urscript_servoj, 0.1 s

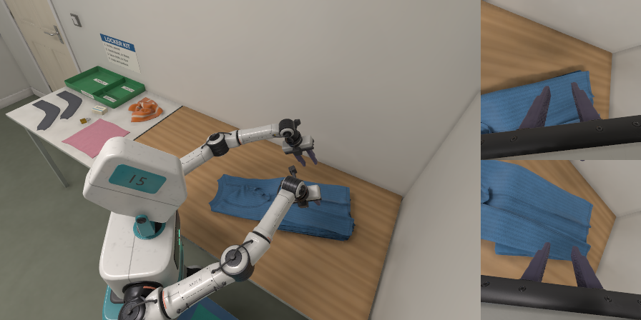R joints 108 -11 -87 35 -90 70 -29, 674 118 217, 50 29 -82, 86 -27 44, 45. L joints 105 31 -82 43 -100 78 82, 737 345 219, 54 2 -84, 79 -35 50, 44. Torso joints 240. Base. Camera 286 -515 1129, 10 70 -70, 99 -13 2
servoj([1.8764, -0.1975, -1.5258, 0.6180, -1.5792, 1.2179, -0.5136]) # right
rq_move(166) # right
servoj([1.8277, 0.5386, -1.4393, 0.7547, -1.7536, 1.3548, 1.4296]) # left
rq_move(166) # left
set_torso([0.240])
set_base([0.000, 0.000, 0.0000])

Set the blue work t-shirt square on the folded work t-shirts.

servoj([1.8825, -0.1780, -1.4950, 0.7071, -1.5382, 1.2633, -0.4937]) # right
servoj([1.8428, 0.6144, -1.4341, 0.8413, -1.7161, 1.4546, 1.3701]) # left
